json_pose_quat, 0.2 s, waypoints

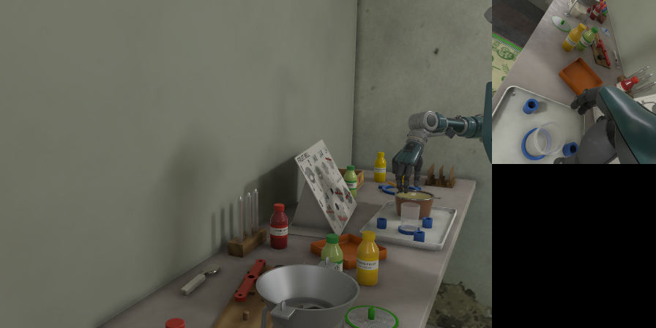R 367 18 154, -1 -1 -100, -12 99 -1, 76, tips 15 1 124, 24 93 125, 6 92 125, -10 41 62, -22 39 57. Base. Camera -467 1387 540, 76 -62 -20, -64 -77 -1
{"arm": {"position": [0.367, 0.018, 0.154], "rotation": [0.004, 0.058, -0.998, 0.004], "gripper": 0.076, "thumb": [0.015, 0.001, 0.124], "index": [0.024, 0.093, 0.125], "middle": [0.006, 0.092, 0.125], "ring": [-0.010, 0.041, 0.062], "little": [-0.022, 0.039, 0.057]}, "base": [0.000, 0.000, 0.000]}

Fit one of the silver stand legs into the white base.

{"arm": {"position": [0.367, 0.017, 0.156], "rotation": [0.006, 0.059, -0.998, 0.004], "ring": [-0.010, 0.041, 0.064], "little": [-0.021, 0.039, 0.059]}}
